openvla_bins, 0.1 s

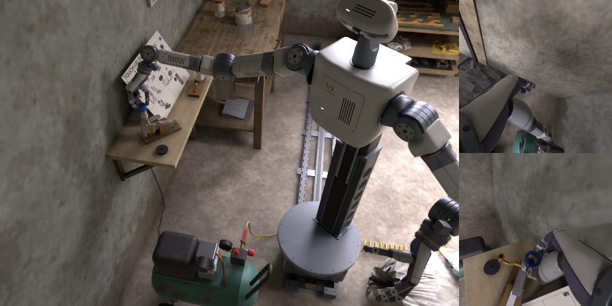R -386 -211 1573, 17 82 55, -87 38 -30, 20, tips 15 23 124, 15 71 125, 6 45 63, -10 42 56, -22 41 51. L 356 295 882, -86 26 43, -16 -95 25, 96, tips 15 12 123, 21 -106 124, 4 -106 125, -13 -107 122, -28 -104 102. Base. Camera 1215, -3 -67 -74

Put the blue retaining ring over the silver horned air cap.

128 129 129 128 128 128 14 128 128 128 128 128 128 128 128 128 128 128 128 128 128 128 128 128 128 128 128 128 255 128 128 128 128 128 128 128 128 128 128 128 128 128 128 128 128 128 128
